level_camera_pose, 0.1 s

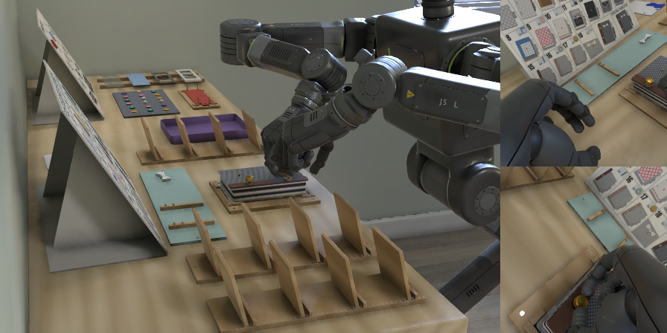R 70 490 1340, 0 100 0, -81 0 -59, 7, tips 17 30 107, 18 61 108, 7 43 67, -10 42 60, -21 41 54. L 88 404 1151, -1 92 40, 100 5 -8, 23, tips 15 -28 124, 24 -65 126, 6 -66 125, -10 -41 66, -21 -39 60. Base. Camera 531, 0 33 94, 100 0 0
R518623585500600500419500441007t500500500i500500500m500500500r500500500l500500500 L522601538499592540600505492023t500500500i500500500m500500500r500500500l500500500 B500500500

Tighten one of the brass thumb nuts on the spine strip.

R517621586500600500419500441016t500495500i499507500m500500504r500500503l500499503 L517601546494595532599500517023t500501500
